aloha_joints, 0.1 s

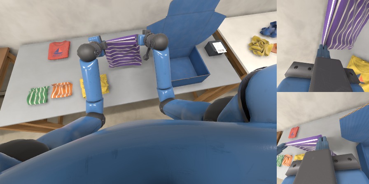R joints -4 17 120 11 -80 8, 644 -128 1108, 81 26 -53, 14 -96 -25, 2. L joints -13 18 119 0 -80 -80, 644 85 1109, 82 -19 -54, -56 -5 -83, 2. Torso joints 692. Base. Camera 88 -12 1594, 39 -8 -92, -20 -98 0
[-0.226, 0.317, 2.075, 0.003, -1.395, -1.392, 0.02, -0.078, 0.293, 2.097, 0.198, -1.388, 0.137, 0.02, 0.692, 0.000, 0.000, 0.000]

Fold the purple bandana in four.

[-0.223, 0.317, 2.073, -0.010, -1.398, -1.389, 0.04, -0.076, 0.293, 2.096, 0.179, -1.388, 0.143, 0.04, 0.692, 0.000, 0.000, 0.000]
